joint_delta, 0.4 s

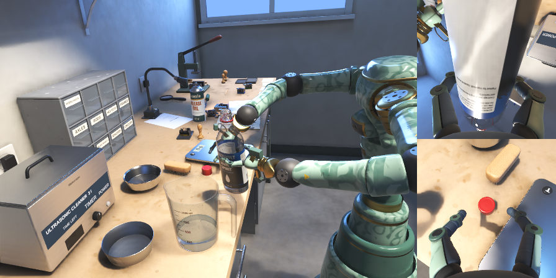R joints 94 3 -101 67 58 -46 142, 558 117 62, 62 34 -71, 49 -87 0, 52, tips 0 -32 96, 0 31 97. L joints 68 88 -79 112 68 16 -67, 462 279 159, 88 -48 1, 48 86 -16, 54, tips 0 32 95, 0 -33 97. Torso joints 335. Camera 312 976 519, 26 -88 -41, -96 -25 -7

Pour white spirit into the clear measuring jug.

R500500500500500500500501t500500501i500500500 L498505506502528501641485t500461485i500553467
